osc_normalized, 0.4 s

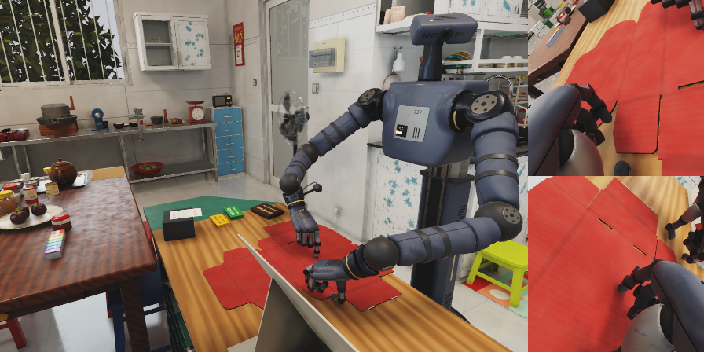R 507 -30 756, 1 -1 -100, 5 100 -1, 53, tips 14 1 124, 14 95 125, 6 44 74, -10 40 66, -22 39 60. L 609 184 752, 10 -18 -98, -47 86 -20, 30, tips 16 -16 107, 16 -78 108, 6 -44 74, -10 -40 66, -22 -39 60. Base. Camera 1054 768 1299, -42 -86 -29, -89 45 -3

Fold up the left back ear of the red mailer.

[0.000, 0.000, 0.000, 0.000, 0.000, 0.000, -0.10, 0.006, -0.003, -0.001, 0.000, -0.006, 0.001, 0.000, 0.000, 0.000, 0.000, 0.000, 0.000, 0.000, 0.000, 0.000, 0.005, -0.070, -0.071, -0.011, 0.006, -0.014, 0.39, 0.000, 0.000, 0.000, 0.000, 0.000, 0.000, 0.000, 0.000, 0.000, 0.000, 0.000, 0.000, 0.000, 0.000, 0.000, 0.000, 0.000, 0.000]
